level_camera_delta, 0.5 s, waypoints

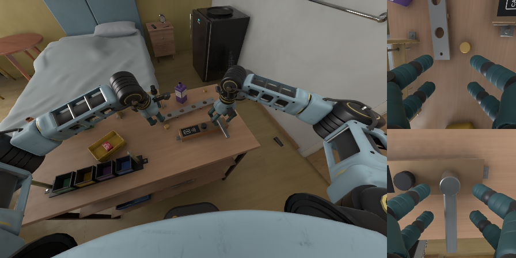R 126 467 383, -1 99 10, 95 -2 30, 46, tips 19 -31 131, 19 31 131, -19 31 131, -19 -31 131. L -157 418 374, 7 90 43, 33 38 -86, 41, tips 19 28 131, 19 -28 131, -19 -28 131, -19 28 131. Base. Camera 568, 0 82 57, 100 0 0

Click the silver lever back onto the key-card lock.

R555439472522500503500t500500500i500500500m500500500r500500500 L501500500500500500501t500500499i500500500m500500500r500500500 B500500500
